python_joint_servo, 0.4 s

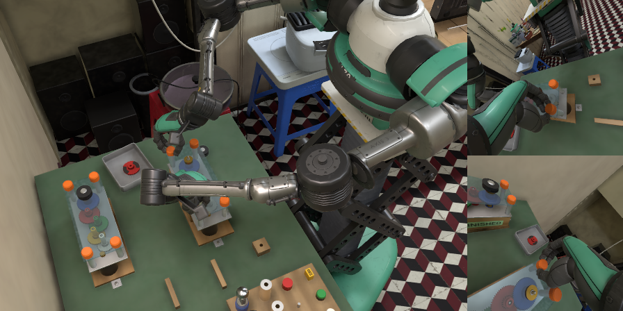R joints 71 38 -86 103 38 -102 117, 491 -166 142, 1 1 -100, 59 -80 0, 15, tips 16 31 124, 24 63 125, 6 61 124, -10 43 56, -22 42 51. L joints 82 9 -96 43 123 -92 -116, 496 31 143, 0 -1 -100, 85 53 0, 9, tips 9 -35 123, 23 -63 126, 6 -53 123, -10 -43 56, -22 -42 51. Torso joints 326. Base. Camera 665 627 1085, -26 -58 -77, -91 41 0
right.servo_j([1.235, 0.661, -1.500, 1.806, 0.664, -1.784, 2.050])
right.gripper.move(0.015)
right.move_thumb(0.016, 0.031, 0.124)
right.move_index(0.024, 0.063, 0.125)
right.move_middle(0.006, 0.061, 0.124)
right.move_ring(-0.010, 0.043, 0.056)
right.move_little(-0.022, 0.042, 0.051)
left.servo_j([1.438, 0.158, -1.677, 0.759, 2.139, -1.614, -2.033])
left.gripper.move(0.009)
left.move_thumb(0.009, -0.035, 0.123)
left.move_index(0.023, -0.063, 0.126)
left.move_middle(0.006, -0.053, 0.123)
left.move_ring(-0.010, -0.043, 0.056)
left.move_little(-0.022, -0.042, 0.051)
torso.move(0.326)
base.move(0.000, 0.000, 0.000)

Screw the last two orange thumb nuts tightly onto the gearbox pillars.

right.servo_j([1.231, 0.648, -1.498, 1.797, 0.663, -1.807, 2.079])
right.gripper.move(0.023)
right.move_thumb(0.015, 0.027, 0.124)
right.move_index(0.024, 0.066, 0.125)
right.move_middle(0.006, 0.064, 0.124)
left.servo_j([1.435, 0.153, -1.683, 0.751, 2.129, -1.642, -2.063])
left.move_thumb(0.014, -0.037, 0.121)
left.move_index(0.021, -0.067, 0.126)
left.move_middle(0.006, -0.058, 0.123)
left.move_little(-0.021, -0.041, 0.051)
